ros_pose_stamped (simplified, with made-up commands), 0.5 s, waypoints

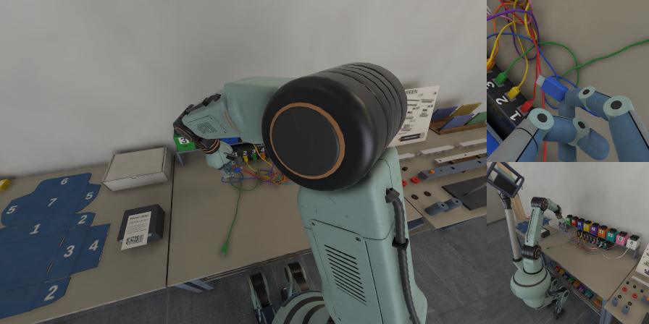R 445 143 158, 3 -37 -93, -22 90 -37, 12, tips 0 28 102, 7 1 144, -6 2 144. Base. Camera 59 192 644, 64 -16 -75, -24 -97 0
pose: {position: {x: 0.4452, y: 0.1434, z: 0.1579}, orientation: {x: 0.110, y: -0.976, z: 0.190, w: 0.006}}
gripper: {position: 0.0115}
thumb: {thumb_x: 0.0000, thumb_y: 0.0283, thumb_z: 0.1020}
index: {index_x: 0.0069, index_y: 0.0014, index_z: 0.1443}
middle: {middle_x: -0.0057, middle_y: 0.0018, middle_z: 0.1439}
base: {forward: 0.0000, left: 0.0000, turn_left: 0.000}

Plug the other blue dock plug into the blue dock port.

pose: {position: {x: 0.4927, y: 0.1243, z: 0.1667}, orientation: {x: 0.507, y: -0.842, z: 0.172, w: -0.064}}
gripper: {position: 0.0086}
index: {index_x: -0.0023, index_y: 0.0016, index_z: 0.1398}
middle: {middle_x: 0.0050, middle_y: 0.0008, middle_z: 0.1386}
